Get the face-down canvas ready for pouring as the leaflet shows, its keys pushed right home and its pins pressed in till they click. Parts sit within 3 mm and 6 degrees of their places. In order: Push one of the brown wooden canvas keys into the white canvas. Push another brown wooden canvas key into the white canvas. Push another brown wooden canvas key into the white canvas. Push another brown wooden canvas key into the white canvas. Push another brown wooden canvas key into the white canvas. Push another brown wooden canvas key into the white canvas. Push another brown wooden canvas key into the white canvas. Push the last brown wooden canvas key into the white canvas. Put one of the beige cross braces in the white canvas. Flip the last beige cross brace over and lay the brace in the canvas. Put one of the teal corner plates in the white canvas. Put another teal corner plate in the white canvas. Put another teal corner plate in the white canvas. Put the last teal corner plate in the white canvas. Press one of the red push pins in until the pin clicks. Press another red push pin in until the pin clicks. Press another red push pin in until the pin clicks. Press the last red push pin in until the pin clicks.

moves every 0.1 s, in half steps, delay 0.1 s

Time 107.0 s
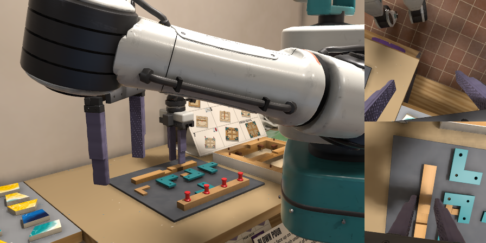C513 R496604551500600500564500423038e570527545 L475556406500600500468500405128e481499332

R502526499
R501530502
R500524500501500502500
R500514500
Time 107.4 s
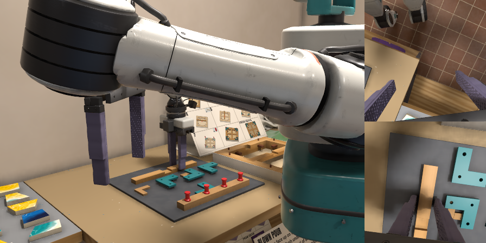C513 R496609551500600500564500423038e570529545 L475556406500600500469500405128e481499332

R500506500
hold
hold
R500500500500500500462
hold
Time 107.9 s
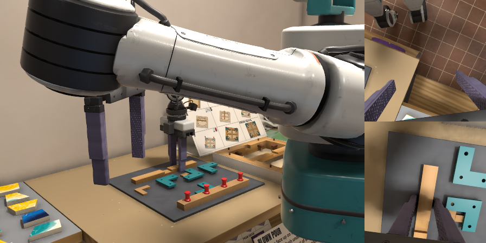C513 R496610551499600500564501423038e570529545 L475556406500600500469500405128e481499332

hold
hold
hold
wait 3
R500486500 L501502504504500499460
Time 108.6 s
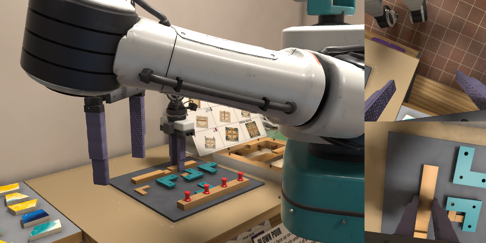C513 R496610551499600500564501423027e570529545 L475556406500600500469500405128e481499332

R500470500 L502502510510500498460
R499446498 L504504519520500493460
R501430494 L504506527527500490500
R500424483499496498500 L506510530532500487460
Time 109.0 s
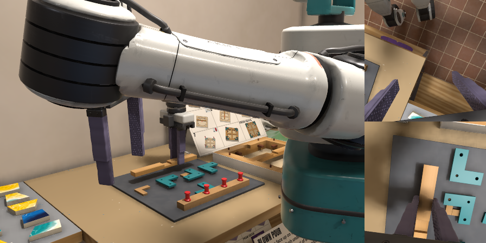C513 R496600551499600501564501423027e571526546 L475557410504599514469514406092e482502327

R502428464499490498500 L509508533535500487460
R502438440500482500500 L507506534534500489467
R502444423500478500500 L506506533534500489500
R502448413499476498500 L506506533535500487500
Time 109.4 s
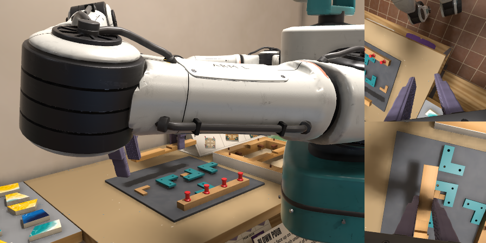C513 R497586539499600501573501431027e572522546 L477558417513592538471540413040e484510319

R503450410499474498500 L506504533535500487500
R503450410499474498500e478478496 L506504533535500490500
R503448410499474498500 L506504533534500489500
R503448410499474498500 L506502533535500487500
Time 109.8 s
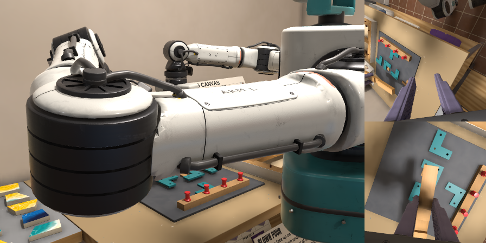C513 R497574520500600501585501447027e567518545 L478559424520577560475563427040e487519313

R501450411497474500500 L505502531535500487500
R501452414497476500500 L505502531534498489500e517532478
R502454420499478498500 L504502529534498489500e514530485
R502466440499482498500 L505500528535500487500
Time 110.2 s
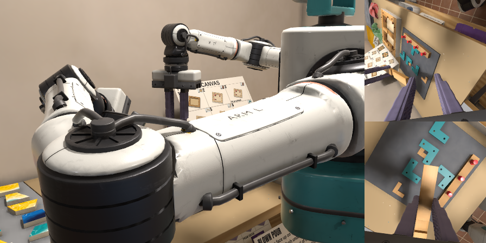C513 R498564501500600500593500463027e558514542 L479559431526557578482582446040e490526309

R500478461500488500500e480478489 L505500528536500489500
R502490482e495482496 L506500530535500490500
R501496494 L505500528534500489500
R500500500497500500500 L504500527534500489500
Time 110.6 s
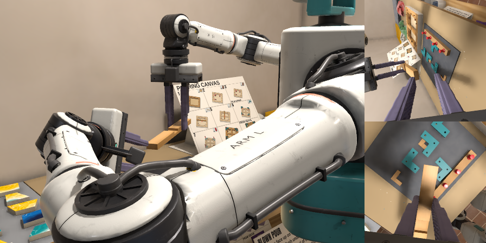C513 R498561496500600501595500468027e556511540 L480559437530533590490594469040e493537309

L502500528534500489500
L504500527534500489500e521580522
L503498522531500488500e526582526
L503500515523498491500e522562521
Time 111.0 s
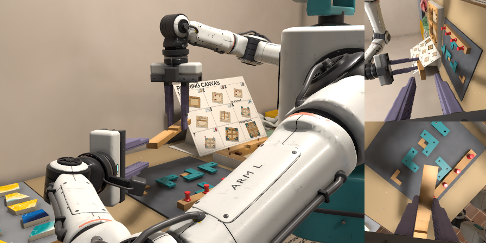C513 R498561496500600500595500468027e556511540 L481559443532507594498600493040e497553314

L500500510514498495500e515540514
R500500500 L501500504508500497500
L501500502503500500500
hold
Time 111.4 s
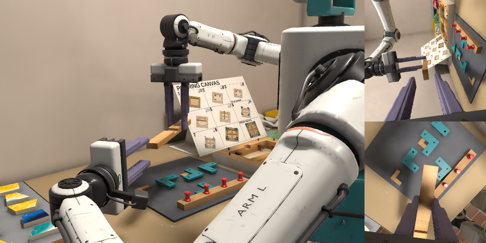C513 R498561496500600500595500468027e556511540 L481559444532500595500600500040e499558316

hold
L503500508
L506500515e499510513
L511500529e498520526
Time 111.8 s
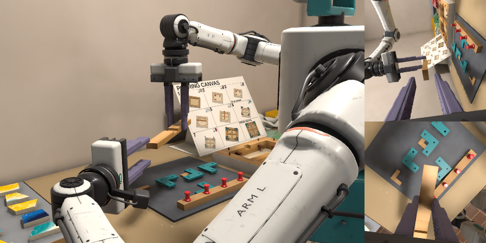C513 R498561496500600500595500468027e556511540 L482559446531500595500600500040e499559317

L516500543
L517498552499500498500
L516498555
L515500553
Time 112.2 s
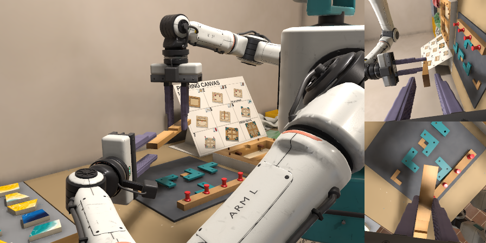C513 R498561496500600500595500468027e556511540 L485559456532500595501600500040e496562325

L516500547
L511500534
L508500521500500500500
hold
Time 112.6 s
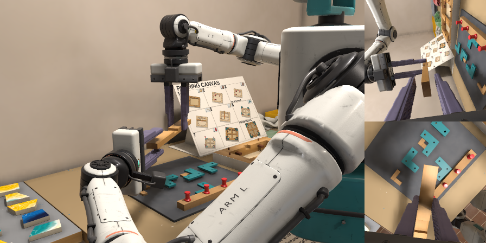C513 R498561496500600500595500468027e556511540 L488559464532500595501600500040e494564331

hold
hold
L500500500500500500460
hold
hold
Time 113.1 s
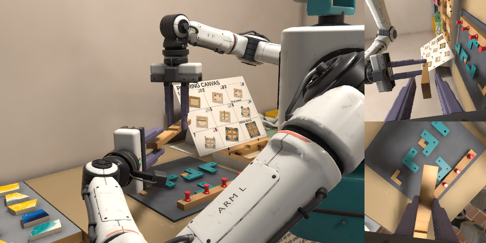C513 R498561496500600500595500468027e556511540 L488559464532500595501600500038e494564331

hold
L500498500
hold
hold
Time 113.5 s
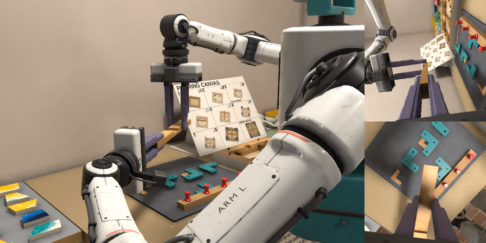C513 R498561496500600500595500468027e556511540 L488559464532500595501600499013e494564331

hold
R500502500500500500529
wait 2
R500500500
hold
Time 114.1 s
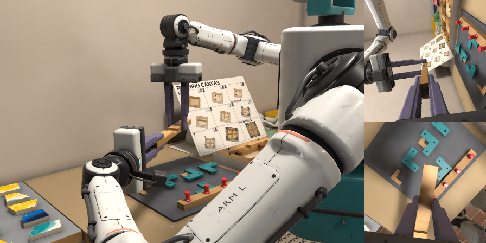C513 R498561496500600499595500468044e556511540 L488559464532500595501600499013e494564331

hold
hold
hold
L500500500505500514500
L500500500515500538500e505510504
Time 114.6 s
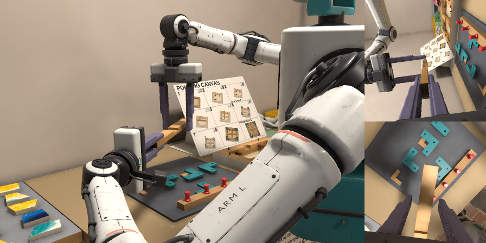C513 R498561496500600500595500468056e556511540 L488559464532500595497600501013e494564331

L500500500523500564500
L500500500529500587500
L500500500534500601500
L501500502535500602500e522528514
